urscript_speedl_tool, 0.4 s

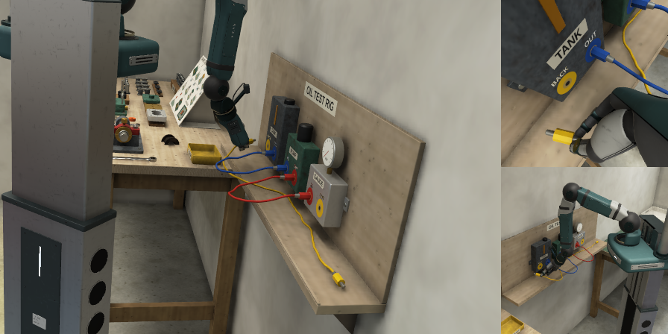R 45 509 1717, 19 56 81, 44 69 -58, 0, tips 14 35 125, 17 55 126, 6 44 63. Base. Camera 584, 4 32 95, 99 -13 0

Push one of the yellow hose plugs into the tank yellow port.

speedl(in_tool([0.002, 0.036, -0.083, -0.13, 0.33, 0.62]), a=5)
rq_move(255)
set_thumb([0.000, 0.000, 0.000])
set_index([0.000, 0.000, 0.000])
set_middle([0.000, 0.000, 0.000])
set_base([0.000, 0.000, 0.000])
